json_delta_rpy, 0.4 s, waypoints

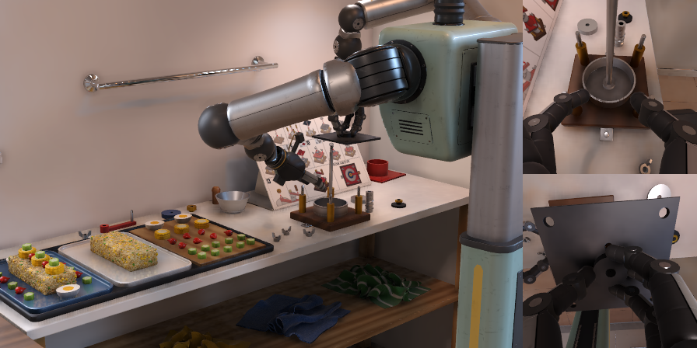R 501 -237 246, -1 -1 -100, -11 -99 1, 31, tips 0 -24 144, 23 5 146, 0 25 147, -23 4 146. L 508 -101 119, -8 -82 -57, -99 13 -3, 43, tips 0 32 145, 23 -102 129, 0 -30 146, -23 -103 129. Base. Camera -925 1640 748, 66 -71 -26, -73 -68 0

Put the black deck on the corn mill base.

{"right": {"position": {"x": -0.7, "y": 65.8, "z": -5.2}, "rotation": {"roll": -1.8, "pitch": -0.5, "yaw": 0.3}, "grip": 0.14, "thumb": {"thumb_x": 0.0, "thumb_y": 30.2, "thumb_z": -14.2}, "index": {"index_x": 0.0, "index_y": -14.0, "index_z": -6.6}, "middle": {"middle_x": 0.0, "middle_y": -23.0, "middle_z": -9.0}, "ring": {"ring_x": 0.0, "ring_y": -12.1, "ring_z": -6.0}}, "left": {"position": {"x": -0.1, "y": 1.5, "z": 0.3}, "grip": 0.35, "thumb": {"thumb_x": 0.0, "thumb_y": 0.3, "thumb_z": -0.3}, "index": {"index_x": 0.0, "index_y": 0.1, "index_z": 0.2}, "middle": {"middle_x": 0.0, "middle_y": -0.3, "middle_z": 0.1}, "ring": {"ring_x": 0.0, "ring_y": -0.1, "ring_z": -0.1}}}
